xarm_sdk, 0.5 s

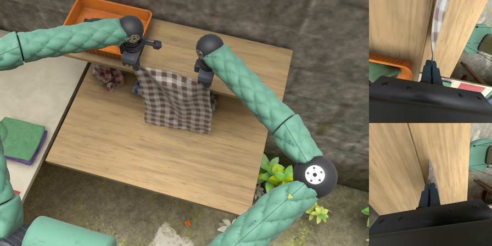R 803 -169 424, 2 0 -100, -100 -1 -2, 2. L 801 97 425, 1 0 -100, -100 -1 -1, 2. Base. Camera -19 -317 1705, 45 12 -89, 28 -96 1
right.set_servo_cartesian([802.8, -168.6, 424.2, -178.8, -0.2, -89.7])
right.set_gripper_position(16)
left.set_servo_cartesian([800.8, 97.2, 425.0, -179.2, 0.1, -89.5])
left.set_gripper_position(15)
base.move(0.0, 0.0, 0.0)

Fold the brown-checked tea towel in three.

right.set_servo_cartesian([772.5, -168.7, 384.9, -175.6, -0.2, -89.9])
right.set_gripper_position(21)
left.set_servo_cartesian([770.3, 97.9, 384.8, -175.8, 0.2, -89.5])
left.set_gripper_position(0)
